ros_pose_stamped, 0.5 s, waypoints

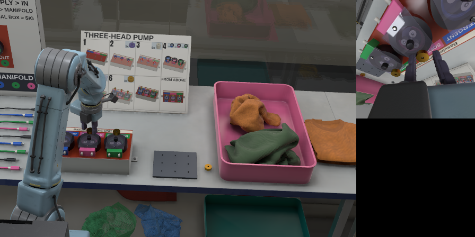R 478 -85 120, 0 -1 -100, 49 87 0, 32. Camera -809 -322 1177, 79 -3 -61, 1 -100 5
pose: {position: {x: 0.4782, y: -0.0847, z: 0.1196}, orientation: {x: 0.256, y: 0.967, z: -0.002, w: 0.002}}
gripper: {position: 0.0322}

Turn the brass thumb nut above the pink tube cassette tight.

pose: {position: {x: 0.4798, y: -0.0834, z: 0.1194}, orientation: {x: 0.246, y: 0.969, z: -0.003, w: 0.002}}
gripper: {position: 0.0002}
